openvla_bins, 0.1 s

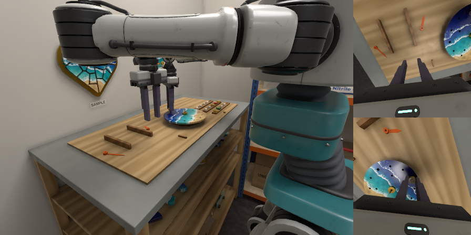R -33 -54 917, 1 94 35, -33 -33 88, 23. L -91 -7 641, 2 94 35, 68 -27 68, 37. Base. Camera 334, -2 -94 -35

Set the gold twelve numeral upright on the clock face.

128 129 128 128 128 128 0 128 128 128 128 128 128 74 128 128 128
